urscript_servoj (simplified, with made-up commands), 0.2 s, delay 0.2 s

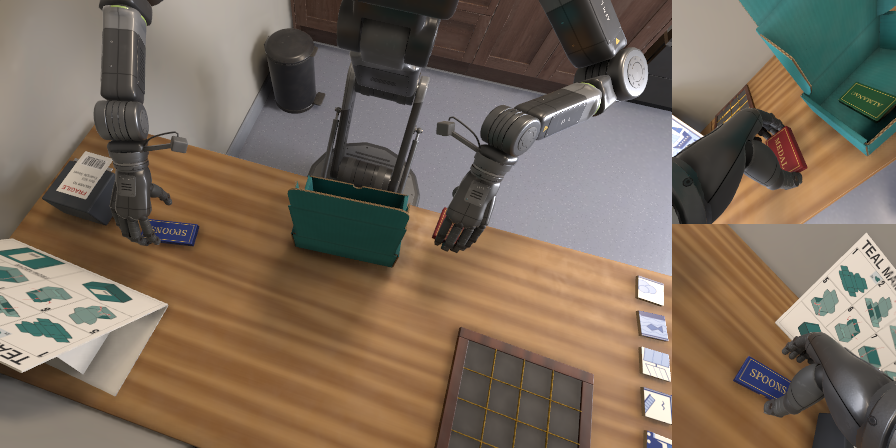R joints 66 50 -85 70 69 -37 17, 592 -342 896, 0 1 -100, 98 18 1, 80, tips 15 -1 125, 21 95 126, 4 94 125, -12 95 121, -27 96 106. L joints 18 53 -32 119 33 -69 37, 420 253 923, 0 0 -100, -99 13 0, 70, tips 15 -6 125, 20 -92 126, 4 -91 125, -12 -92 121, -27 -89 109. Torso joints 391. Base. Camera 781 113 1590, -39 -12 -91, -31 95 1
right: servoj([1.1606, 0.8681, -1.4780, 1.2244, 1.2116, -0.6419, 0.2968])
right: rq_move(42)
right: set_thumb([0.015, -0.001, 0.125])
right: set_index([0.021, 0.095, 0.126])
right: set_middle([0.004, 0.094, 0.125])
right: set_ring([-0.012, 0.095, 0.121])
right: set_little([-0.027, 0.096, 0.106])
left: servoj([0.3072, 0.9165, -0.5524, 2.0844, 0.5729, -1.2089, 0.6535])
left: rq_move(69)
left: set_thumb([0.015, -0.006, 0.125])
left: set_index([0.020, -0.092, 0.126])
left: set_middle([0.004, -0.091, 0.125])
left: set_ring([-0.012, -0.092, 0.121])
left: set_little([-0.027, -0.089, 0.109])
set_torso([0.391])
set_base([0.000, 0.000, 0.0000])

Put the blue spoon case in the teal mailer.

right: servoj([1.1609, 0.8695, -1.4782, 1.2259, 1.2117, -0.6421, 0.2957])
right: set_index([0.021, 0.095, 0.125])
right: set_ring([-0.012, 0.096, 0.121])
left: servoj([0.3063, 0.9167, -0.5518, 2.0885, 0.5706, -1.2111, 0.6562])
left: rq_move(108)
left: set_thumb([0.014, -0.023, 0.124])
left: set_index([0.020, -0.086, 0.127])
left: set_middle([0.004, -0.083, 0.125])
left: set_ring([-0.012, -0.090, 0.121])
set_base([0.000, 0.001, -0.0003])
